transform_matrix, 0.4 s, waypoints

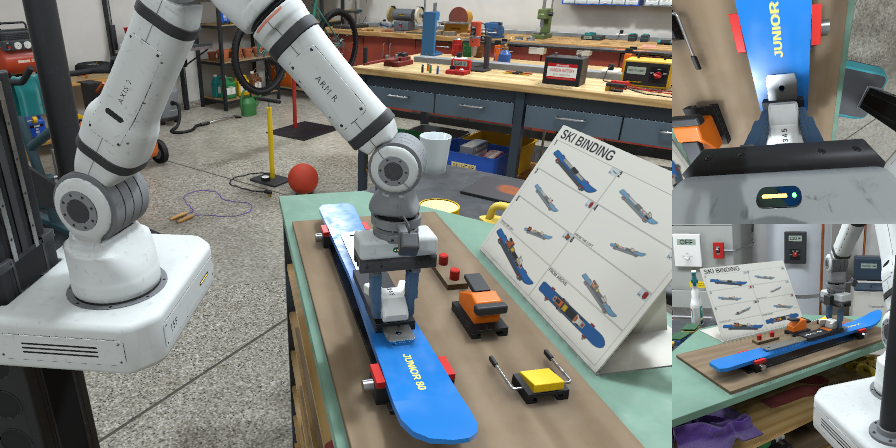R 535 -85 962, 1 -1 -100, -96 -28 0, 40. Camera 528 -809 1411, -10 91 -40, 99 11 0
matrix: 0.275 -0.961 0.005 0.535 -0.961 -0.275 -0.011 -0.085 0.012 -0.002 -1.000 0.962; gripper: 0.040

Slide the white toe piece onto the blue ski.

matrix: 0.276 -0.961 0.005 0.535 -0.961 -0.276 -0.008 -0.084 0.009 -0.002 -1.000 0.962; gripper: 0.052
